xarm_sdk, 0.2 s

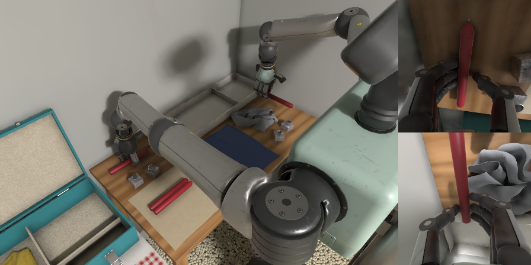R 564 -478 95, -1 -16 -99, 1 99 -16, 17, tips 0 -17 145, 23 17 146, 0 18 146, -23 18 147. L 740 177 20, 11 0 -99, -99 3 -12, 29, tips 0 24 145, 23 -22 147, 0 -22 146, -23 -22 146. Base. Camera -5 495 886, 53 -50 -69, -70 -71 -3
right.set_servo_cartesian([564.5, -478.1, 95.4, -170.9, -0.7, 179.2])
right.set_gripper_position(117)
right.move_thumb(0.0, -17.5, 144.5)
right.move_index(23.0, 16.9, 146.1)
right.move_middle(0.0, 17.6, 146.4)
right.move_ring(-23.0, 18.3, 146.7)
left.set_servo_cartesian([739.6, 177.2, 20.5, -173.4, 0.0, -92.0])
left.set_gripper_position(193)
left.move_thumb(0.0, 24.3, 144.7)
left.move_index(23.0, -21.9, 146.8)
left.move_middle(0.0, -22.0, 146.3)
left.move_ring(-23.0, -22.4, 146.4)
base.move(0.0, 0.0, 0.0)

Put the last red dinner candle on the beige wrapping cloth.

right.set_servo_cartesian([564.6, -478.0, 95.5, -170.9, -0.7, 179.2])
right.set_gripper_position(18)
right.move_thumb(0.0, -4.0, 139.2)
right.move_index(23.0, 8.4, 143.2)
right.move_middle(0.0, 9.0, 143.5)
right.move_ring(-23.0, 10.7, 144.1)
left.set_servo_cartesian([737.4, 177.4, 16.5, -173.7, 0.0, -92.0])
left.set_gripper_position(238)
left.move_thumb(0.0, 31.1, 146.3)
left.move_middle(0.0, -22.0, 146.2)
left.move_ring(-23.0, -21.7, 147.1)
